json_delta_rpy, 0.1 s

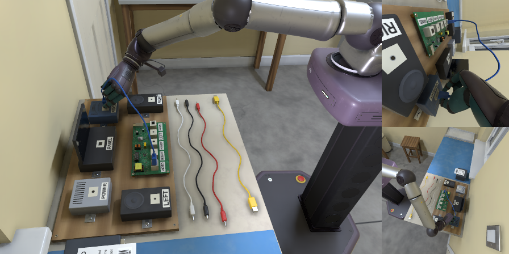R 768 -68 71, 71 7 -70, -6 100 4, 6, tips 12 32 124, 15 62 126, 6 45 62, -10 43 56, -22 42 50. Base. Camera 545 690 656, -5 -74 -68, -100 4 3

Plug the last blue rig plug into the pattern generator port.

{"arm": {"grip": 0.00, "thumb": {"thumb_x": 0.7, "thumb_y": 2.2, "thumb_z": -1.1}, "index": {"index_x": 0.3, "index_y": -3.0, "index_z": -1.0}}}
